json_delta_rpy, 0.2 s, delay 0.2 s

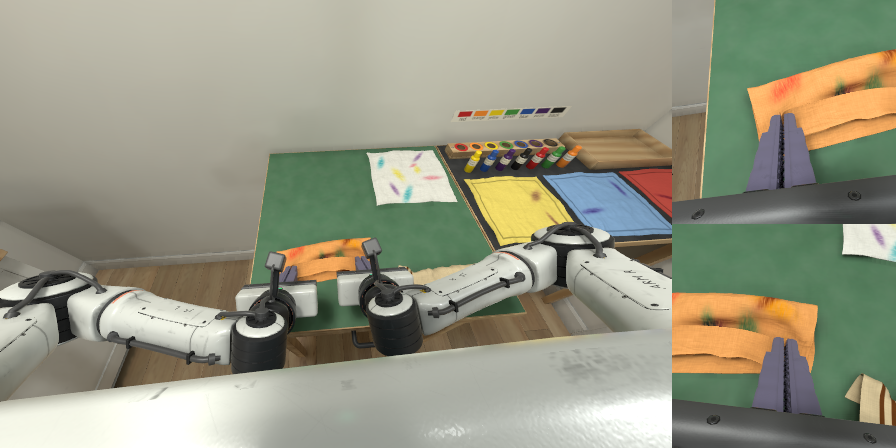R 375 -90 830, 68 -1 -73, -2 -100 0, 3. L 365 76 830, 68 -1 -74, -2 -100 0, 3. Base. Head -6 54. Camera 142 -7 1323, 58 -6 -81, -10 -100 0

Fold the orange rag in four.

{"right": {"position": {"x": 11.6, "y": 0.3, "z": 15.4}, "rotation": {"roll": -0.1, "pitch": -2.0, "yaw": 0.0}, "grip": 0.04}, "left": {"position": {"x": 8.7, "y": -0.4, "z": 16.0}, "rotation": {"roll": 0.3, "pitch": -2.1, "yaw": 0.0}, "grip": 0.04}}
